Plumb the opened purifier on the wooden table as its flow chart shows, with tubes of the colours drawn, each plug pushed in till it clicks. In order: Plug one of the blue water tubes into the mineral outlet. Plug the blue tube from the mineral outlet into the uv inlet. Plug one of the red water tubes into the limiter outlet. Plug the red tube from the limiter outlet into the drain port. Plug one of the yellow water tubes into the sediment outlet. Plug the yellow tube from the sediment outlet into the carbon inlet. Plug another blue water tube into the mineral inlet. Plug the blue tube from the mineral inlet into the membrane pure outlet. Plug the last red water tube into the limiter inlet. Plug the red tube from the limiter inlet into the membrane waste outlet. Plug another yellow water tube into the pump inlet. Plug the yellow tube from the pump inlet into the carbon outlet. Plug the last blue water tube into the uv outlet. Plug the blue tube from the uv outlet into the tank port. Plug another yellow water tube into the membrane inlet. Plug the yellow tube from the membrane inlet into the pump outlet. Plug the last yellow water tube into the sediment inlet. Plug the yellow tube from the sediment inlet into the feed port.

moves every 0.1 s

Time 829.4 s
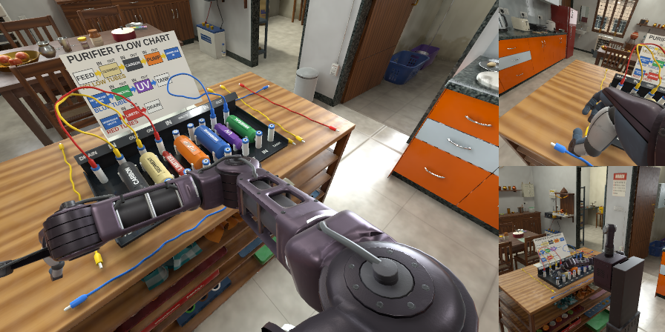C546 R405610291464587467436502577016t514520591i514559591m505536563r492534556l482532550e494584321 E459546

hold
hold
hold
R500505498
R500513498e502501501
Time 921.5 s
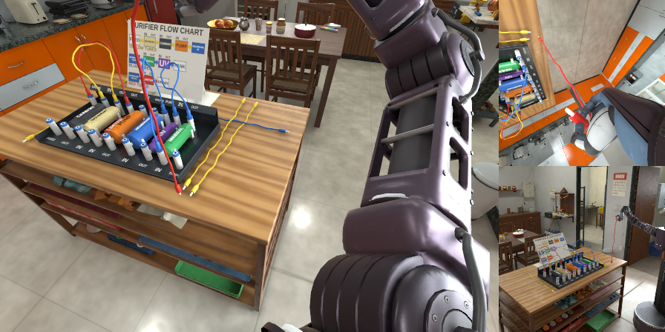C546 R472515361432518571447555435002t515528590i516548592m505538553r492536547l482535542e560534325 E459546

hold
hold
hold
hold
hold
hold
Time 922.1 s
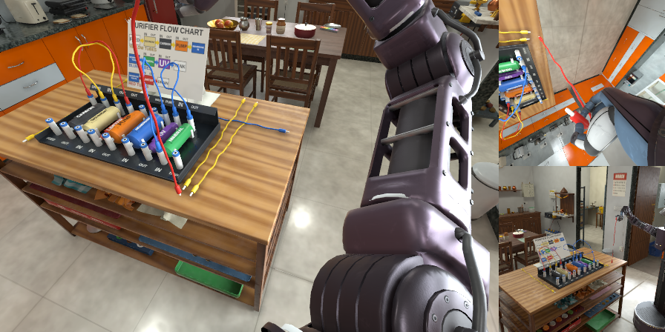C546 R472515361432518571447555435002t515528590i516548592m505538553r492536547l482535542e560534325 E459546

hold
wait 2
B501502499
B502504498
B504507497
B506510495
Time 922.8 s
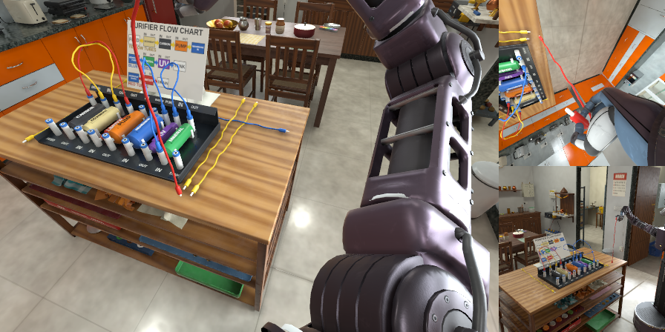C546 R472515361432518571447554435002t515528590i516548592m505538553r492536547l482535542e560533325 E459546

B508514493
B509517492
B511520491
B512523489
B514526487
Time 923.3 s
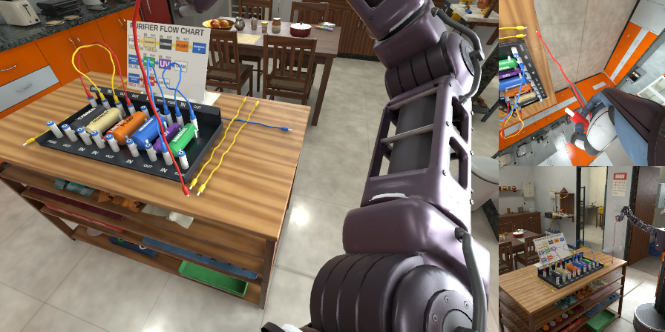C546 R472515361432518571447555435002t515528590i516548592m505538553r492536547l482535542e560533325 E459546

B516529486
B518531485
B519534484
B520537483
B522540481
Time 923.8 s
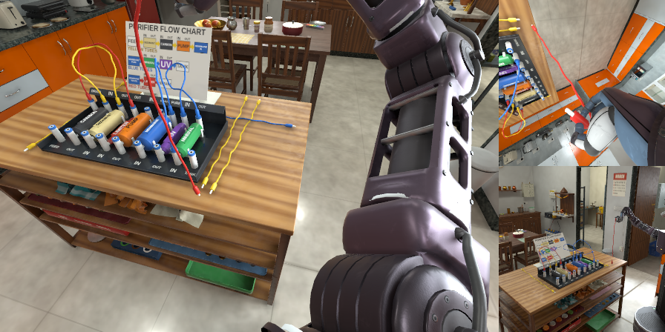C546 R472515361432518571447554435002t515528590i516548592m505538553r492536547l482535542e560533325 E459546

B524542480
B525544479
B526546478
B528549476
B529551475
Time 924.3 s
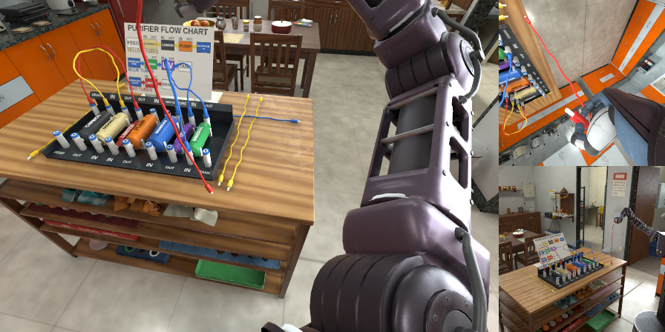C546 R472515361432518571447555435002t515528590i516548592m505538553r492536547l482535542e560533325 E459546

B530554474
B531555474
B532556473
R500500500 B534559472
B535561471
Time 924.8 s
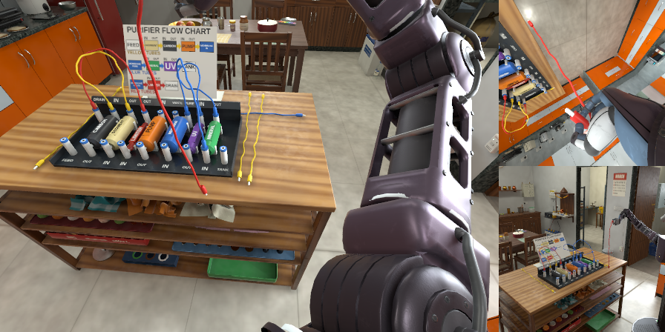C546 R472515361432517571447555435002t515528590i516548592m505538553r492536547l482535542e560534326 E459546

B536562470
B536562470
B537564469
B537565468
B538566468
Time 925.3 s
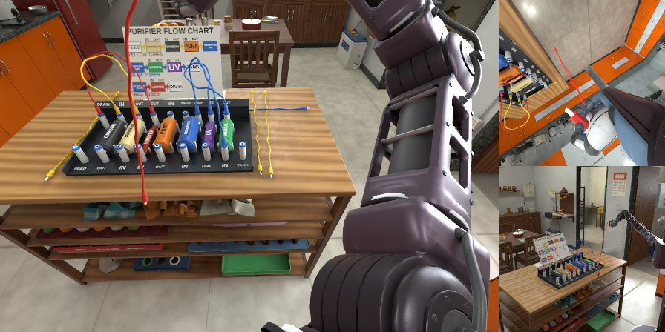C546 R472515361432518571447555435002t515528590i516548592m505538553r492536547l482535542e560534326 E459546

B538567468
B538567468
B539568467
B540568467
B540568467
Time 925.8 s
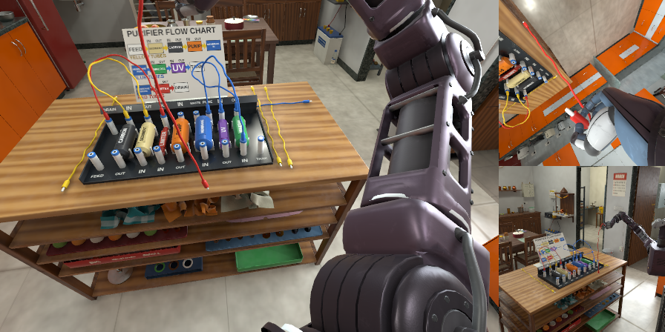C546 R473515361432518571447555435002t515528590i516548592m505538553r492536547l482535542e560534326 E459546

B540568467
B540569467
B539569467
B539568467
B539568467
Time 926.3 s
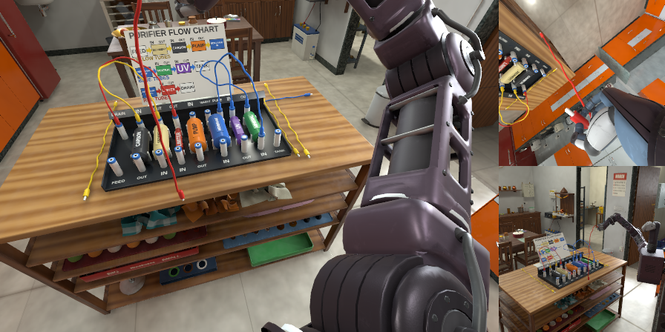C546 R472515361432518571447555435002t515528590i516548592m505538553r492536547l482535542e560534326 E459546

B539567468
B538567468
Rt503519491i504481484 B537565468
B537564469
B537563470
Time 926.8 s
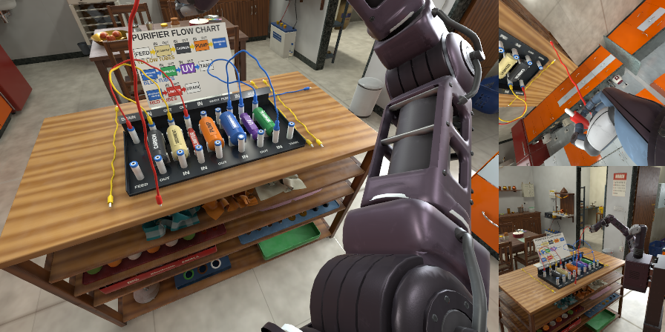C546 R473515361432518571447555435003t515527590i516548591m505538553r492536547l482535542e561534326 E459546

B536563470
B535561470
B534560471
B533558472
B532557473
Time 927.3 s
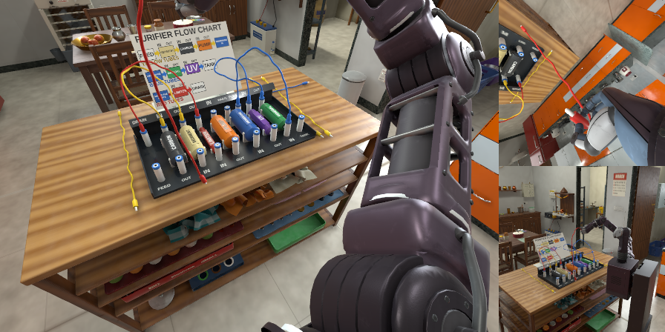C546 R473515361432518571447555435003t515527590i516548591m505538553r492536547l482535542e560534326 E459546

B531554474
B530552475
B528550476
B527547477
B526546478
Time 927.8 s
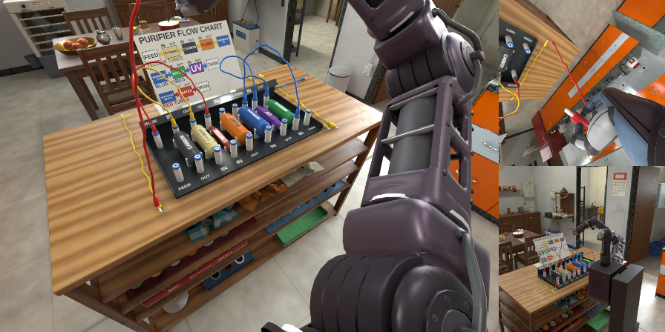C546 R473515361432518571447555435003t515527590i516548591m505538553r492536547l482535542e560534326 E459546

B525543479
B523540481
B521538481
B519536483
B518533484
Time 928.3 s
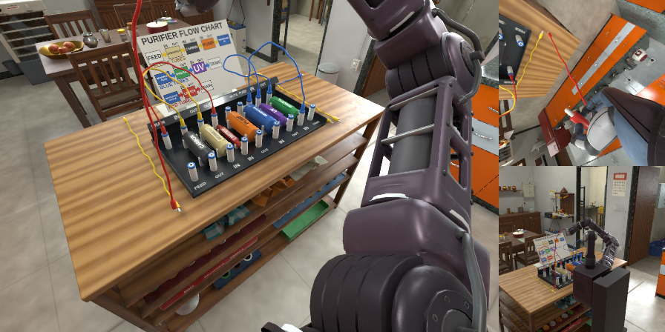C546 R473515361432518571447555435003t515527590i516548591m505538553r492536547l482535542e561534325 E459546

B517531486
B515528487
B514524488
B512521489
B510519491
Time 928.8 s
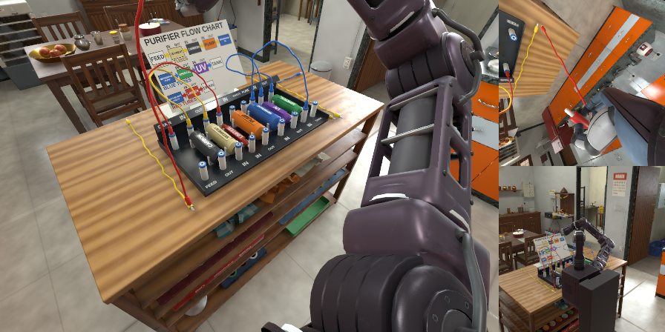C546 R473515361432518571447555435003t515527590i516548591m505538553r492536547l482535542e561534326 E459546

B508516493
B507512494
B505509496
B503506497
hold
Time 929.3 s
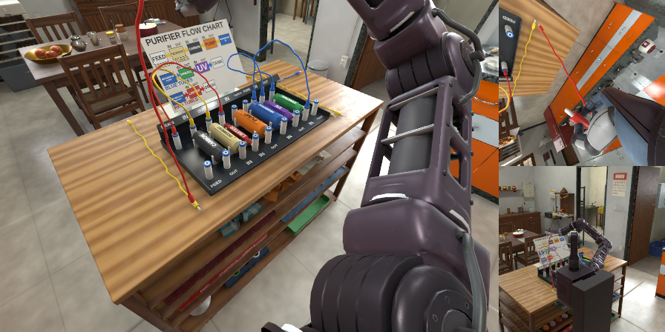C546 R473515361432518571447555435003t515527590i516548591m505538553r492536547l482535542e561534325 E459546

hold
hold
hold
hold
hold
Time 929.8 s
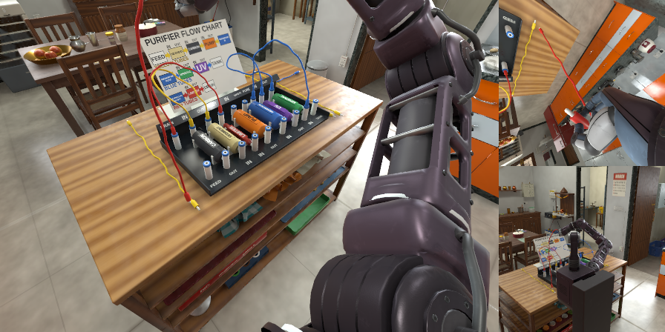C546 R472515361432518571447555435003t515527590i516548591m505538553r492536547l482535542e560534325 E459546

hold
hold
hold
hold
hold
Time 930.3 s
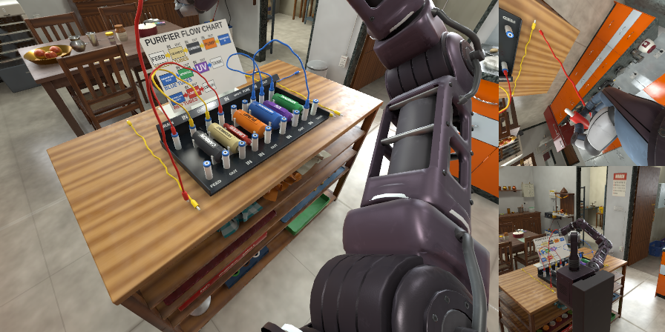C546 R472515361432518571447555435003t515527590i516548591m505538553r492536547l482535542e560534325 E459546

hold
hold
hold
hold
hold
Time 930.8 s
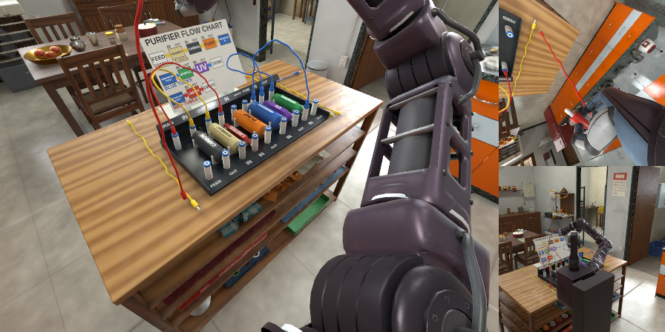C546 R472515361432518571447555435003t515527590i516548591m505538553r492536547l482535542e560534325 E459546

hold
hold
hold
hold
hold
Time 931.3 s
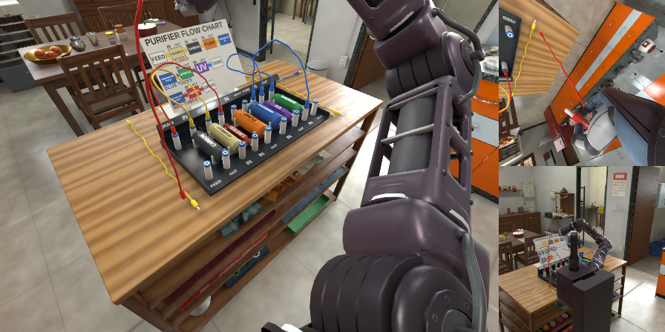C546 R472515361432518571447555435003t515527590i516548591m505538553r492536547l482535542e560534325 E459546

hold
hold
hold
hold
hold
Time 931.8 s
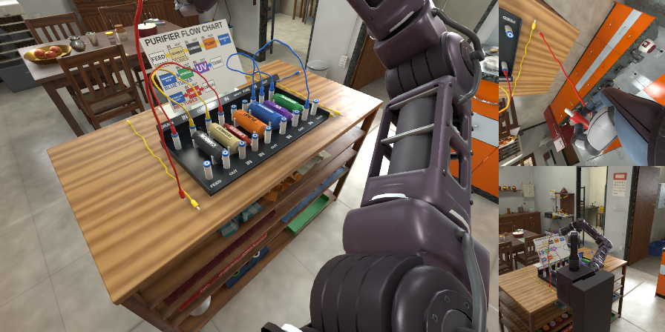C546 R472515361432518571447555435003t515527590i516548591m505538553r492536547l482535542e560534325 E459546

hold
hold
hold
hold
hold
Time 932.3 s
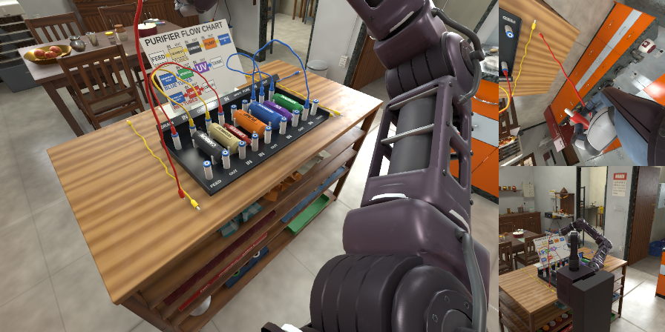C546 R472515361432518571447555435003t515527590i516548591m505538553r492536547l482535542e560534325 E459546

hold
R498500497
R496500496
R493499494
R491499491500501500500
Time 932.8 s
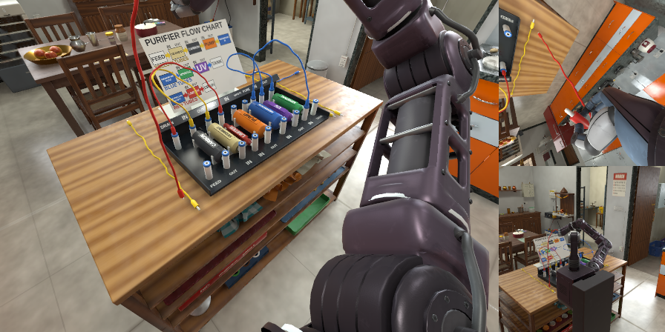C546 R471515360432518571447555435003t515527590i516548591m505538553r492536547l482535542e560533326 E459546

R487499489
R483499488500501500500
R478500488500501500500
R475500489500502500500
R472500491
